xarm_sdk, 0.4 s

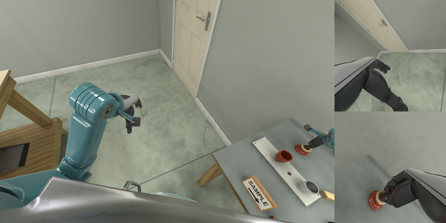R 472 -642 67, 1 -2 -100, 56 -83 2, 7, tips 15 36 125, 25 60 126, 6 55 124. L 368 180 268, 0 0 -100, -100 0 0, 96, tips 15 12 123, 21 -106 124, 4 -106 125. Base. Camera 107 12 675, 60 10 -80, 16 -99 0
right.set_servo_cartesian([471.5, -641.8, 67.0, 178.7, 0.4, 33.7])
right.set_gripper_position(64)
right.move_thumb(14.6, 35.7, 124.5)
right.move_index(25.2, 60.4, 126.0)
right.move_middle(5.6, 55.4, 124.4)
left.set_servo_cartesian([368.2, 179.9, 267.6, 180.0, 0.0, -90.0])
left.set_gripper_position(850)
left.move_thumb(15.1, 12.0, 123.1)
left.move_index(21.2, -105.7, 124.2)
left.move_middle(4.1, -106.2, 125.3)
base.move(0.0, 0.0, 0.0)

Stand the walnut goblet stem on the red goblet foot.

right.set_servo_cartesian([479.6, -654.9, 113.1, 179.7, 0.2, 33.7])
right.set_gripper_position(268)
right.move_thumb(14.6, 24.7, 124.5)
right.move_index(24.2, 70.3, 125.5)
right.move_middle(5.6, 68.9, 125.6)
left.set_servo_cartesian([368.1, 180.0, 267.7, 180.0, 0.0, -90.0])
base.move(-0.1, -0.2, 0.0)
